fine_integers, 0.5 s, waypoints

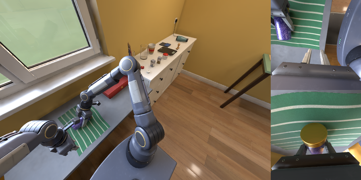R 466 5 21, 0 58 -81, -100 0 0, 54. L 322 79 100, 0 0 -100, -100 0 0, 30. Base. Camera 24 -59 637, 44 -49 -75, -75 -66 0
46573,527,2068,-18682,18641,5957,5419,32186,7918,10047,22230,-22184,6,3017,0,0,0

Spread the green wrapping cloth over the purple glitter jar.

46449,-218,4426,-19170,19166,5404,3021,32202,7911,10057,22230,-22182,5,3017,9,-13,-6
